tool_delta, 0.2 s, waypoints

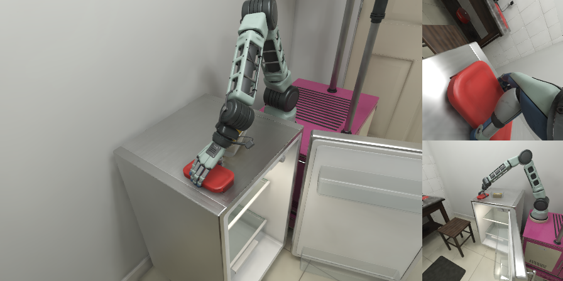R -51 642 669, -21 96 17, -63 0 -78, 81, tips 14 -14 101, 18 94 100, 3 91 105, -11 91 102, -24 87 86. Camera 1504, -4 60 80, 100 7 0

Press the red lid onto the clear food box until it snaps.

R500500500500500500499t497507502i500496502m501487501r501494502l500500500
